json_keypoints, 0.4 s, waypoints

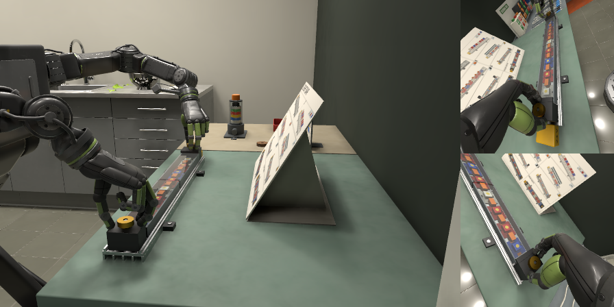R 482 -291 70, 0 -1 -100, 87 49 -1, 37, tips 15 21 124, 24 73 126, 6 73 126, -10 40 65, -22 40 58. L 479 259 68, -1 0 -100, -49 87 0, 36, tips 15 -21 124, 24 -72 125, 6 -72 125, -10 -41 65, -22 -40 58. Base. Camera 743 -874 368, -12 95 -28, 99 12 0
{"right": {"points": [482.4, -289.2, 190.1, 457.2, -304.7, 70.4, 506.7, -277.2, 69.8], "thumb": [14.9, 21.0, 124.3], "index": [24.1, 72.6, 125.5], "middle": [6.1, 72.7, 125.7], "ring": [-9.8, 40.1, 65.2], "little": [-21.8, 39.6, 57.7]}, "left": {"points": [480.4, 259.6, 188.4, 465.1, 283.7, 68.5, 492.4, 234.7, 68.3], "thumb": [15.2, -21.2, 124.3], "index": [23.8, -72.4, 125.2], "middle": [5.9, -72.0, 124.8], "ring": [-10.3, -40.8, 64.8], "little": [-21.8, -39.6, 57.6]}, "base": [0.0, 0.0, 0.000]}

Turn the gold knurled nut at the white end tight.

{"right": {"points": [480.9, -290.3, 190.2, 466.9, -315.7, 70.4, 495.8, -267.4, 70.0], "thumb": [15.1, 20.9, 124.3], "middle": [6.1, 72.4, 125.8], "ring": [-9.9, 40.1, 66.2], "little": [-20.8, 39.5, 59.3]}, "left": {"points": [479.6, 259.6, 188.1, 454.2, 273.3, 68.3, 502.3, 244.7, 67.9], "thumb": [14.9, -21.0, 124.3], "index": [23.7, -72.2, 125.4], "middle": [5.8, -71.8, 124.9], "ring": [-10.4, -40.7, 64.9], "little": [-21.0, -39.7, 59.2]}, "base": [0.1, 0.1, 0.000]}
